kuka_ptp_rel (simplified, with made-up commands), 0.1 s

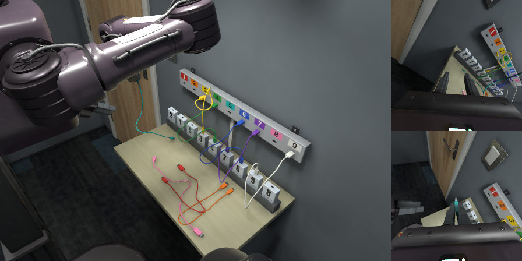R joints 100 9 -104 115 -52 -32 116, 412 151 307, 47 48 -74, 88 -36 32, 8. L joints 20 77 -111 130 64 -18 -91, 318 229 159, 84 -21 -50, 21 -72 66, 36. Torso joints 948. Base. Camera 17 -689 796, 49 60 -63, 78 -63 0

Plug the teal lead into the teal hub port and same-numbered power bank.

R: PTP_REL {A1 2.96, A2 -2.22, A3 2.39, A4 -1.31, A5 -4.50, A6 4.23, A7 -0.54}
R: GRIP(0.0)
L: PTP_REL {A1 0.01, A2 -0.17, A3 0.04, A4 0.03, A5 0.05, A6 -0.18, A7 -0.18}
